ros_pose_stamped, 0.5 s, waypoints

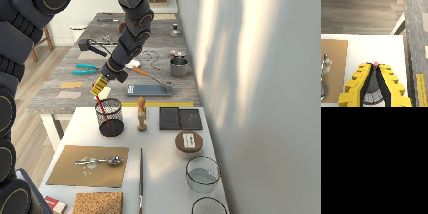R 324 280 163, -39 49 -78, 77 63 2, 2. Camera 43 -258 530, 57 56 -60, 70 -71 0
pose: {position: {x: 0.3244, y: 0.2797, z: 0.1631}, orientation: {x: -0.401, y: -0.854, z: -0.148, w: 0.296}}
gripper: {position: 0.0018}

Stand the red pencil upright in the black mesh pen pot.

pose: {position: {x: 0.3208, y: 0.2841, z: 0.1598}, orientation: {x: -0.401, y: -0.854, z: -0.148, w: 0.295}}
gripper: {position: 0.0000}
